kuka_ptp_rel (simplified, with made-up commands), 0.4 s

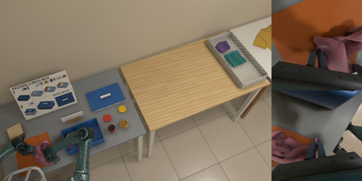R joints 109 28 -120 122 -95 59 -29, 372 -73 818, 13 8 -99, -84 -52 -15, 8. L joints 85 27 -93 90 -90 81 -140, 477 73 814, -3 -9 -100, -39 -91 9, 10. Torso joints 300. Base. Camera -342 -445 2601, 50 -18 -85, -36 -93 -1

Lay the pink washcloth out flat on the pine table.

R: PTP_REL {A1 0.01, A2 0.05, A3 0.00, A4 0.01, A5 0.02, A6 -0.01, A7 -0.05}
R: GRIP(4.7)
L: PTP_REL {A1 0.62, A2 -0.55, A3 -0.79, A4 -0.07, A5 0.51, A6 -0.42, A7 0.42}
L: GRIP(6.8)
